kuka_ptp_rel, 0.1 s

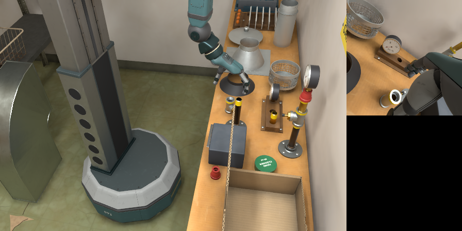R joints 3 79 103 -40 0, 539 -10 107, 1 0 -100, 100 -5 1, 96, tips 15 -12 123, 21 105 124, 4 101 126. Torso joints 980. Base. Camera 757 -920 862, -32 64 -70, 91 40 -5

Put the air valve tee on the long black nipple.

; hold
